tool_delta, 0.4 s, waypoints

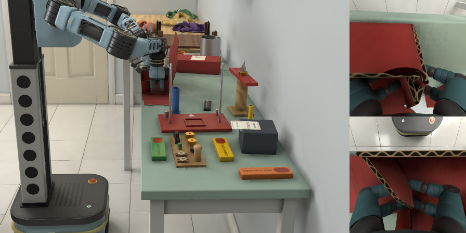R -63 651 2002, 0 100 0, -8 0 100, 0, tips 18 -5 106, 19 8 107, -19 8 107, -19 -6 105. L -57 630 2189, 44 89 7, -10 -2 99, 27, tips 19 20 109, 19 -24 111, -19 -20 109, -19 20 109. Base. Camera 644, 1 35 94, 100 -2 0

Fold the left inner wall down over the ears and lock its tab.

R500497508500500500500t500509494i500483486m500484487r500515488 L498501504499498500484t500500500i500506499m500500500r500500500 B500500500
